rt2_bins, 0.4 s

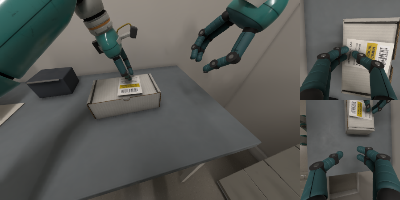R 409 -219 926, 22 42 -88, 97 2 25, 33, tips 0 -26 145, 12 25 147, -12 25 147. L 533 -23 849, 15 -31 -94, -99 -1 -16, 8, tips 0 13 146, 12 -11 146, -12 -14 147. Base. Head -14 42. Camera 187 -20 1024, 72 -18 -67, -24 -97 0

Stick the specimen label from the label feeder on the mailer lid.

0 128 128 128 128 128 128 121 128 120 128 128 136 128 128 136 128 93 126 148 128 128 128 231 128 125 126 128 128 128 128 142 125 128 128 128 128 128
